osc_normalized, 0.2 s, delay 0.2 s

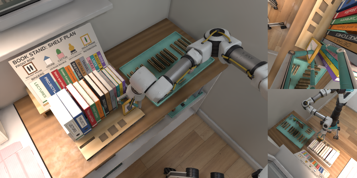R 550 -326 129, 20 -14 -97, 74 -63 24, 33, tips 0 1 196, 30 17 200, -28 18 200. Base. Camera 456 120 1007, 9 -51 -85, -99 -17 0

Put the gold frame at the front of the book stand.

[-0.001, 0.004, -0.027, 0.000, 0.000, 0.000, 0.65, 0.000, 0.000, 0.000, 0.000, 0.000, 0.000, 0.000, 0.000, 0.000, 0.000, 0.000, 0.000]
